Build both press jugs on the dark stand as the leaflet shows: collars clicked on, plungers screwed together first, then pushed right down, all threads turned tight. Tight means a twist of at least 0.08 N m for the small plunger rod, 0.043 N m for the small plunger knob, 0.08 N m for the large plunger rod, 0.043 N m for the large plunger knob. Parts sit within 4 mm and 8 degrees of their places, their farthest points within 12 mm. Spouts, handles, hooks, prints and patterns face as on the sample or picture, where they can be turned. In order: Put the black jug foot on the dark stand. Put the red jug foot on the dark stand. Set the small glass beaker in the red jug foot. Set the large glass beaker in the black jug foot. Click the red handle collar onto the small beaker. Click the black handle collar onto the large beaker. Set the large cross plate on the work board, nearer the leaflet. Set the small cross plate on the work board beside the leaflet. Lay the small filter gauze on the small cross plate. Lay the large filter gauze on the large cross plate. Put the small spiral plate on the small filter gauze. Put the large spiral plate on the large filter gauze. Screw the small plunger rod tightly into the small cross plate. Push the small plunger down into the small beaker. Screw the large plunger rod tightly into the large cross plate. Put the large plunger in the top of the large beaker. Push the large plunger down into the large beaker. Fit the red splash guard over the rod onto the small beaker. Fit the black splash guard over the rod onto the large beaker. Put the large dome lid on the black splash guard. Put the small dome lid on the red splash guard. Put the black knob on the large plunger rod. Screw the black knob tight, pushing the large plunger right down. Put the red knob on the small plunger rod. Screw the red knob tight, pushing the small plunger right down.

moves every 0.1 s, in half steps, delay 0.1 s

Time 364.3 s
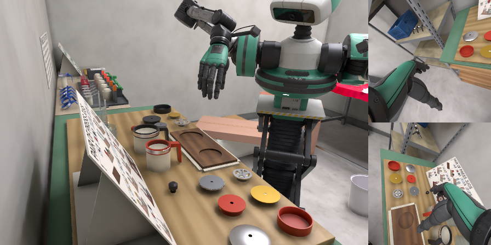C521 R527549447500600500468500405096t515488623i521606624m504606625r487607622l472604602e505493551 L624557393500600500532500595096t515512623i521394624m504394625r487393622l472396602e702550444

hold
B501500497
B503500489
L500500500 B505500478
B508499467
B511499457
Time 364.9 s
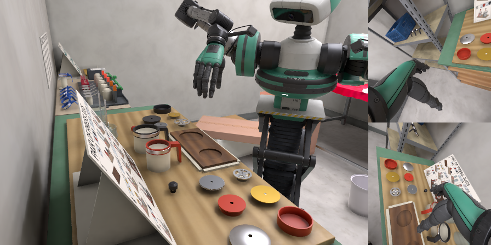C521 R523549450500600500463500407096t515488623i521606624m504606625r487607622l472604602e505493553 L618557392500600500537500593096t515512623i521394624m504394625r487393622l472396602e698550441

B514498447
B515498439
B517498432
B518498427
B519497423
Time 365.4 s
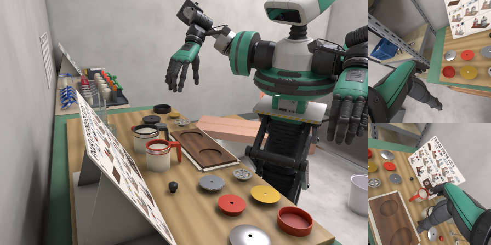C521 R502549467500600500444500417096t515488623i521606624m504606625r487607622l472604602e507493570 L582557389500600501556500583096t515512623i521394624m504394625r487393622l472396602e674550421

B519497420
B520498419
B520498421
B519497424
B518497427
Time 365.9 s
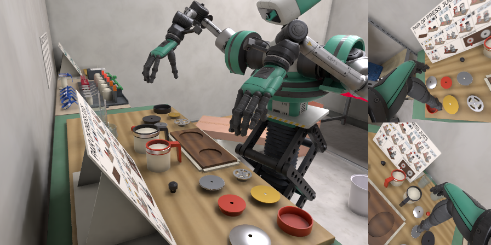C521 R481549495500600500422500437096t515488623i521606624m504606625r487607622l472604602e516493593 L535557398500600501578499563096t515512623i521394624m504394625r487393622l472396602e632550402

B516498433
B515499440
B513499449
B510499458
B507499468
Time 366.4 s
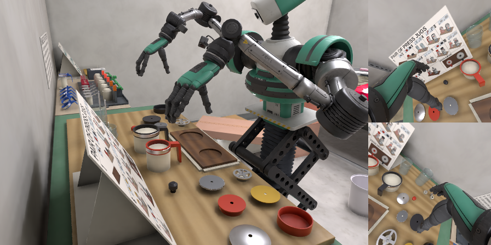C521 R471549521500600500410500456096t515488623i521606624m504606625r487607622l472604602e528493609 L502557415500600500590499544096t515512623i521394624m504394625r487393622l472396602e595550396

B505499479
B503500490
hold
hold
hold
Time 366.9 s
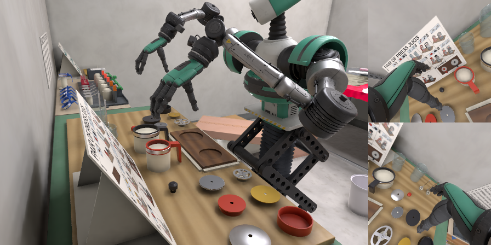C521 R470549528500600500408500461096t515488623i521606624m504606625r487607622l472604602e532493613 L495557419500600500592500539096t515512623i521394624m504394625r487393622l472396602e585550396

hold
hold
hold
Ri501500500r500495501
Rm501500500r500472499l501485506
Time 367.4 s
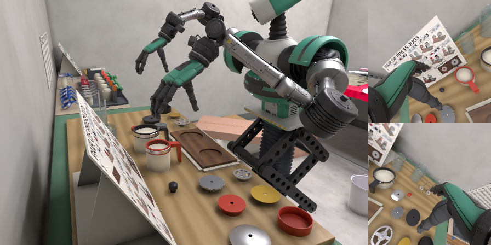C521 R470549528500600500408500461096t515488623i521606624m504606625r487607622l472604602e532493613 L495557419500600500592500539096t515512623i521394624m504394625r487393622l472396602e585550396

Ri502500500m502500500r501440477l505454502
Rr502442452l507437477
Rr505467448l506453454
Rr503492468l504482457
Rr500499492l500499479
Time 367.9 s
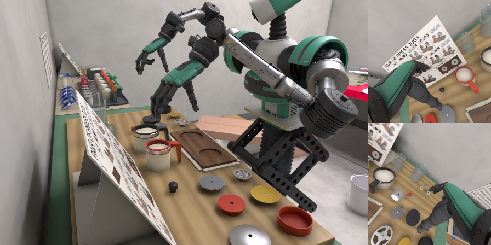C521 R470549528500600500408500461096t515488623i523606624m506606625r490540573l478537573e532493613 L495557419500600500592500539096t515512623i521394624m504394625r487393622l472396602e585550396

Rr500500497l501500495
Rl501500498
R498498504
R496496514503500500500r500500499
R492492525e511502509
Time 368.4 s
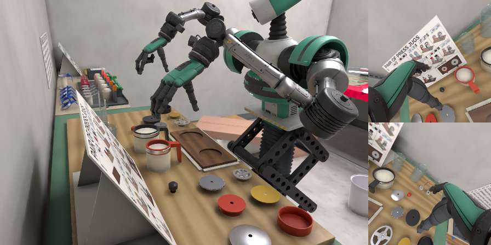C521 R469549528499600500408500461096t515488623i523606624m506606625r490540567l479539560e532493613 L495557419500600500592500539096t515512623i521394624m504394625r487393622l472396602e585550396

R488490536506502501500e516500513
R487488547506502501500e520504515
R488486557508502501500e522508520
R487486566510500499500e525510524
R488486573509500498500e528512524
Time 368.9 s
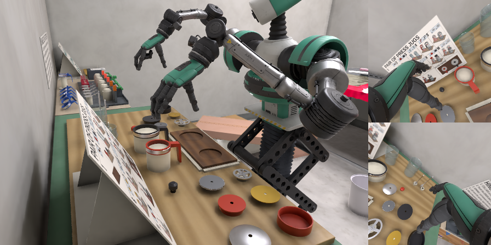C521 R466546540499600506408501462096t515488623i523606624m506606625r490540567l479539560e536495617 L495557419500600500592500539096t515512623i521394624m504394625r487393622l472396602e585550396

R492488577507498496500e529518525
R496488579508496494500e530522527
R500492581506494492500e527526527
R503498581506492492500e527530527
R507500577505488491500
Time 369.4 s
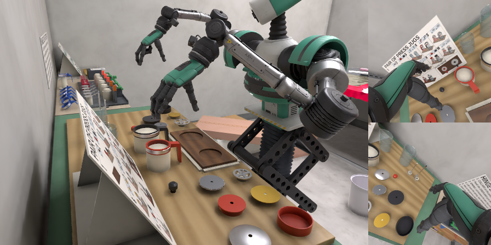C521 R465543562504599511409508459096t515488623i523606624m506606625r490540567l479539560e544501625 L495557419500600501592500539096t515512623i521394624m504394625r487393622l472396602e585550396

R512506571503482487500
R514510564500478487500e516542523
R518516556498474488500e511546519
R517518546497470490500e507548518
R517520536495466491500e500548513
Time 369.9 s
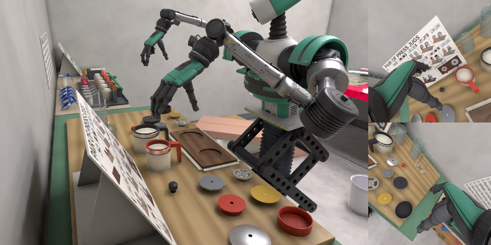C521 R469546579511599513420516442096t515488623i523606624m506606625r490540567l479539560e550511632 L495557419500600500592500539096t515512623i521394624m504394625r487393622l472396602e585550396

R516520526494462492500e495546509
R514520517494458492500e487546506
R512518508492456494500e481542503
R511516504490456498500e483540501
R509514498490456501500e484536500
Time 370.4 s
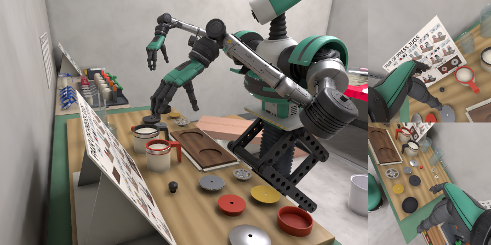C521 R472551584513599510448516416096t515488623i523606624m506606625r490540567l479539560e549523634 L495557419500600500592500539096t515512623i521394624m504394625r487393622l472396602e585550396

R506510495491456502500e479528497
R506508492491456502500e478522495
R505504491491460505500e481518495
R504502489491462505500e479514494
R502500490494466505500e481510495
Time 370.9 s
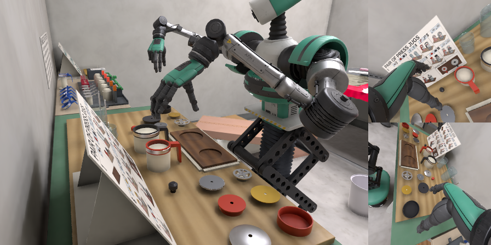C521 R474554582506600506484506402096t515488623i523606624m506606625r490540567l479539560e544531633 L495557419500600500592500539096t515512623i521394624m504394625r487393622l472396602e585550396

R501498492494470505500e482506494
R501496492494474505500
R501498492495478504500
R501498494497484503500
R500498497497488503500
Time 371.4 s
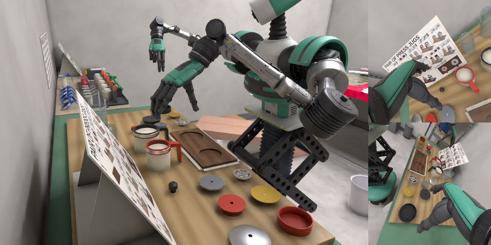C521 R474553580501600501509501400096t515488623i523606624m506606625r490540567l479539560e540532632 L495557419500600500592500539096t515512623i521394624m504394625r487393622l472396602e585550396

R502498499498492501500
hold
R500500500
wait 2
R500514500
R500530500
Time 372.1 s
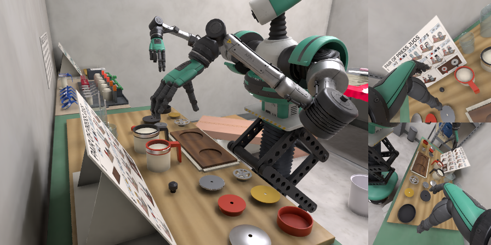C521 R474553580500600500514500401096t515488623i523606624m506606625r490540567l479539560e539532631 L495557419500600500592500539096t515512623i521394624m504394625r487393622l472396602e585550396

R502552499
R500568500
R501584502
R501592502
R501594502
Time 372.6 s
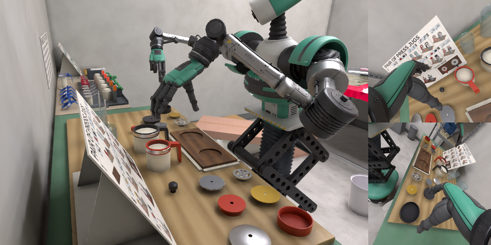C521 R474568579500600501514500401096t515488623i523606624m506606625r490540567l479539560e542533633 L495557419500600500592500539096t515512623i521394624m504394625r487393622l472396602e585550396

R502592499498500501500
R502588499
R502578499
R500558500
R501538502
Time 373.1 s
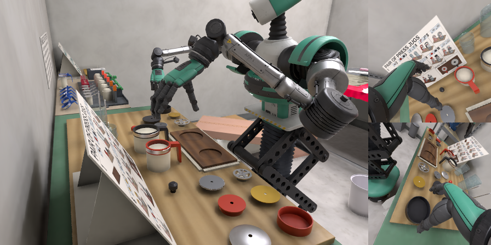C521 R473592579500600500514500401096t515488623i523606624m506606625r490540567l479539560e542533633 L495557419500600500592500539096t515512623i521394624m504394625r487393622l472396602e585550396

R501518502
hold
hold
hold
R500500500
R500506500
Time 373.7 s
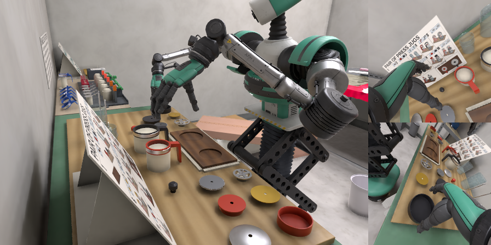C521 R474597579500600500514500401096t515488623i523606624m506606625r490540567l479539560e542533633 L495557419500600500592500539096t515512623i521394624m504394625r487393622l472396602e585550396

R502516499
R502524499
R500528500
R500526500
R502524499
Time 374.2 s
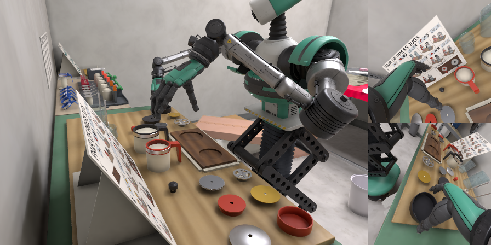C521 R473603579500600500513500401096t515488623i523606624m506606625r490540567l479539560e541534632 L495557419500600500592500539096t515512623i521394624m504394625r487393622l472396602e585550396

R502518499
hold
hold
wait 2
Rt500503501i500494501m500497500
Rt500505501i500492501m500495500
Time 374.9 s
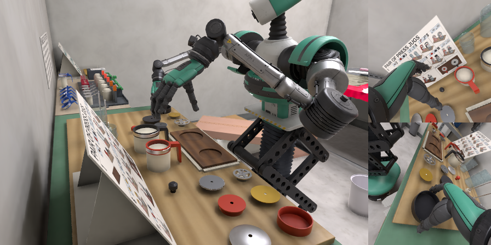C521 R474606579500600500513500401096t515488623i523605624m506606625r490540567l479539560e540534632 L495557419500600500592500539096t515512623i521394624m504394625r487393622l472396602e585550396

Ri501493501
Rt500505501i501495500m500495500
Rt500501500i501500500m500495500
Ri500501500m500495500
Rm500495500
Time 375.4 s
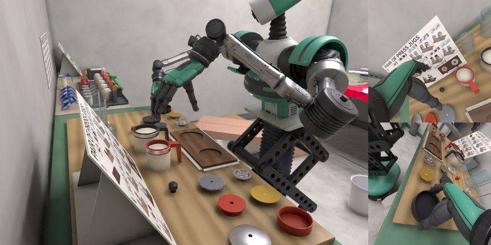C521 R474606579500600500513500401091t515492624i524598625m506599625r490540567l479539560e540534632 L495557419500600500592500539096t515512623i521394624m504394625r487393622l472396602e585550396

Rt500504501i499498500m500499500
Rt500509502i499495501m500498500r500500498l500501498
Rt500514502i499493501m500496500r500500497l500500497
Rt500514502i500493501m500494500l501500497
Rr500500497l501500497
Rt500511502i500492501m501493500r500500497
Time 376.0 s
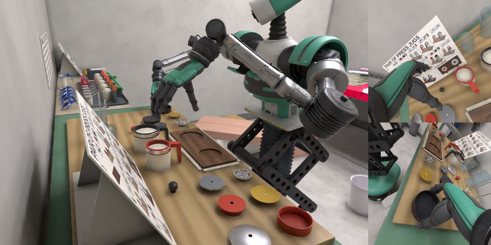C521 R474606579500600500513500401087t515495625i524598625m506598625r490540563l479539557e540534632 L495557419500600500592500539096t515512623i521394624m504394625r487393622l472396602e585550396

Rl500500498
Rr500500497l500500498
R500496500
R500484500i499493501m500494500r500500497l500501498
R500468497
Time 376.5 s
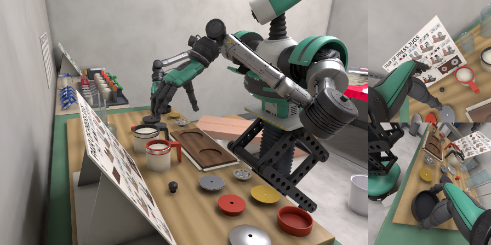C521 R474605579500600500513500401088t515494625i524597625m506597625r491540560l479539554e540534632 L495557419500600500592500539096t515512623i521394624m504394625r487393622l472396602e585550396

R507452481
R516446460500496500500r499501499l500501499
R527450436500494500500
R533458418500492500500
R535466408500492500500r500501499l500501499
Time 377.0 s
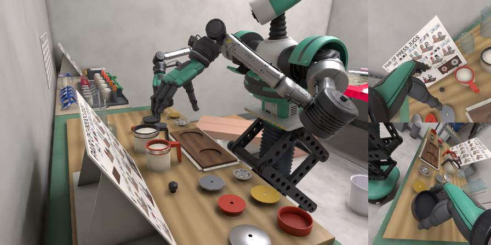C521 R478593569500600500516500401088t515495625i524597625m506597625r490541558l478541552e542533633 L495557419500600500592500539096t515512623i521394624m504394625r487393622l472396602e585550396

R535472405500492500500
R538482405499492498500
R540490404499492498500t501512502r500501499
R539496403498492501500
R539498403498492501500
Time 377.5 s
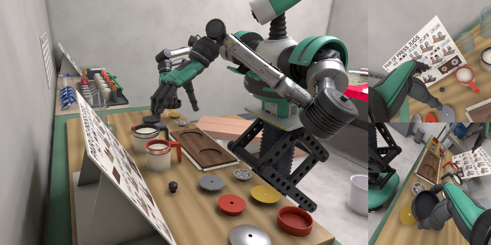C521 R488588544500600501524501403088t515495625i524597625m506597625r490542556l478542551e534534629 L495557419500600500592500539096t515512623i521394624m504394625r487393622l472396602e585550396

R540498404497492500500e445504465
R540498404499492498500e443500459
R538500405500492500500e438508448
R540508404500492500500e437512440
R540514404498492501500e440512438
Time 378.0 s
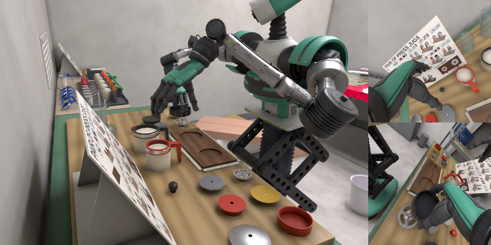C521 R498589518500600501531501405088t515495625i524597625m506597625r490542556l478542551e519536619 L495557419500600500592500539096t515512623i521394624m504394625r487393622l472396602e585550396

R537518407498492501500e444510432
R536524412497492500500e449512430
R533524421497494500500
R524520441500496500500
R515512462
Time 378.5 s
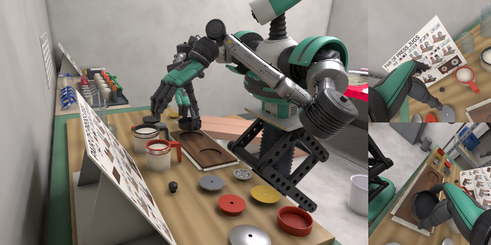C521 R507594495500600500538500407088t515495625i524597625m506597625r490542556l478542551e504540600 L495557419500600500592500539096t515512623i521394624m504394625r487393622l472396602e585550396

R509506482498498501500
R503502495
hold
hold
R498512501
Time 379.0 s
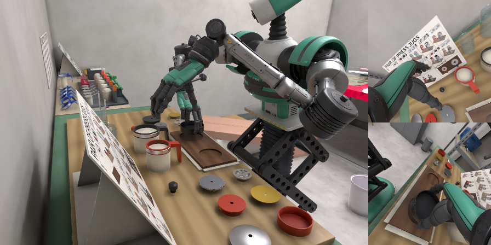C521 R509596491500600500539500408088t515495625i524597625m506597625r490542556l478542551e502541595 L495557419500600500592500539096t515512623i521394624m504394625r487393622l472396602e585550396

R498524501
R498530504
R497528503
R498524501
R500516500
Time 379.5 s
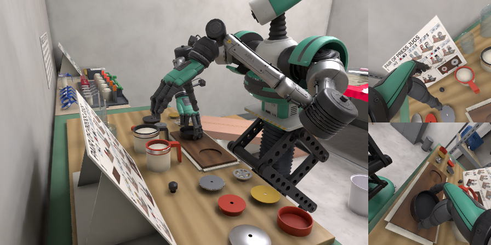C521 R508602491500600500539500408088t515495625i524597625m506597625r490542556l478542551e502543595 L495557419500600500592500539096t515512623i521394624m504394625r487393622l472396602e585550396

R500508500500500503500
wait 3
Rt500506501i500497501m499497501
Rt500499500i500499500m500499500
Ri500501500m500501500
Rt500499500i500502500m500502500
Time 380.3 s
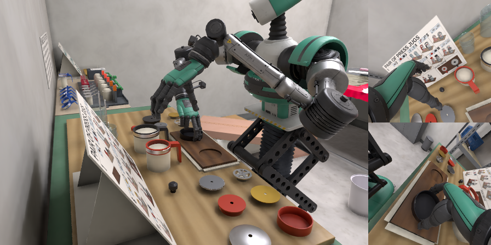C521 R508604491499600499539500408089t515494624i524598625m506598625r490542556l478542551e502544595 L495557419500600500592500539096t515512623i521394624m504394625r487393622l472396602e585550396

Rt500499500i500503500m500503500
Rt500498500i500503500m500504500
Rt500496499i500506499m500510500r500499504l501498502
Rm500510500l501497503
R501502502502500499500m500509500r500499507l500498505
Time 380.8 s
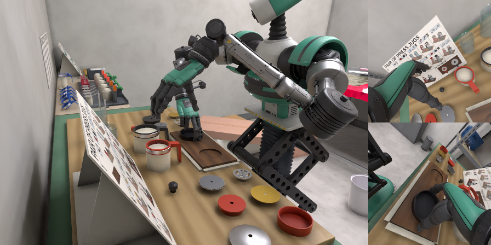C521 R508604491499600499539500408096t515489623i524605625m506604625r490541558l479541552e502544595 L495557419500600500592500539096t515512623i521394624m504394625r487393622l472396602e585550396

Rm500505501
R500500500r500500504
Rl501500502
Rm500499500r500500502
Rl500500502
Ri499500500m500498500l500500502
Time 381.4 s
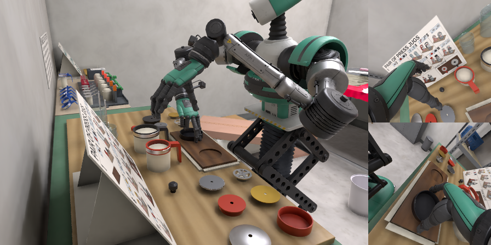C521 R508604491499600500539500408096t515487623i524606624m506610625r490541565l479539558e502544595 L495557419500600500592500539096t515512623i521394624m504394625r487393622l472396602e585550396

Rm500498500
Rm500497500 Li501500500r500508501l500501501
Rm500496500 Li502500500m501500500r500538496l502520507
Li502500500m502500500r502563471l505552498
Rm500496501 Lr502554450l507562471
Lr502526451l505541452
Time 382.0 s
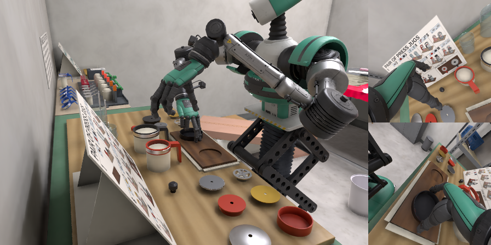C521 R508604491499600500539500408096t515487623i523606624m506608625r490541566l479539559e502544595 L495557419500600500592500539096t515512623i523395624m505394625r488447606l475434607e585550396

Rm500496501 Lr501505473
Ll500500485
Lr500500498l501500498
R500492500 L505502496500504500500t500495501i501507501m500505500r500499498l501500497
R500478500 L515508490500508500500
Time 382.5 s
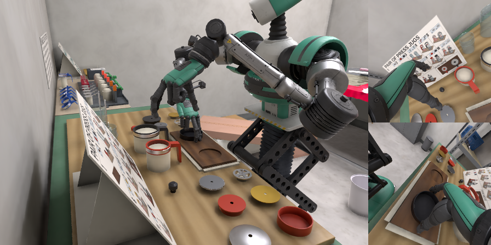C521 R508604491499600500539500408096t515487623i523606624m506606625r490541566l479539559e502544595 L495557419500600500592500539096t515512623i523395624m506394625r490460567l479461563e585550396

R491460508500504500500m500499500 L532518479500516500500t500496501m500505500r500500499
R473448520500514500500m500502500 L551528468500526500500t500495501i500501500m500501500l500500499
R454444536500522500500e519468541 L566538458500534500500t500487502i499505501m500505500r500500498l500500498
R440444547500528500500 L575542453500540500500t500497500i500501500m500501500r500500501l500499500
R431446555500534500500 L580544449500542500500t500492501i500504501m500505500r500500499l500500499
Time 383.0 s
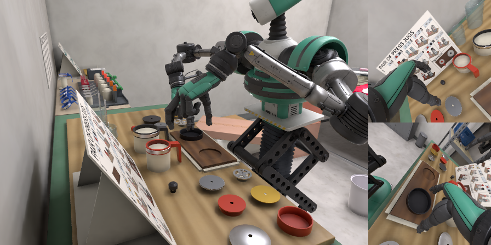C521 R501592497499600500528500404096t515487623i523606624m506606626r490541566l479539559e505539600 L507565411500600500598500518083t515500625i524404626m506401625r490460565l479461559e601551392

R428448557502536499500 L580546449500542500500t500506499i500497500m501500500r500500501l500500501
R427448556502534499500 L580546449500544500500
R427448556501534502500 L580546449500544500500m500499500
R427448556501536502500 L579546447500544500500
R428450557502536499500 L579546445500544500500e548430523
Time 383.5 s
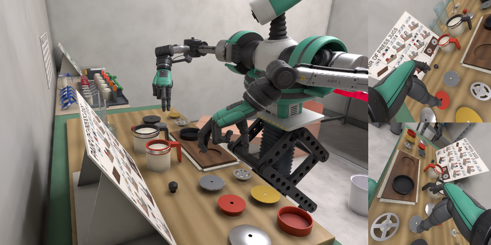C521 R482578512499600500496500400096t515487623i523606624m506606626r490541566l479539559e513535612 L529577398500600500598500478088t515505625i524401626m506402625r490460566l478461560e634533392

R427448556500534500500 L579546445500542500500
R427448553500534500500 L580546446500544500500
R431450552500534500500 L581548448502544499500
R437456550500530500500 L579546447502544499500
R448464541501524502500 L575544450500542500500
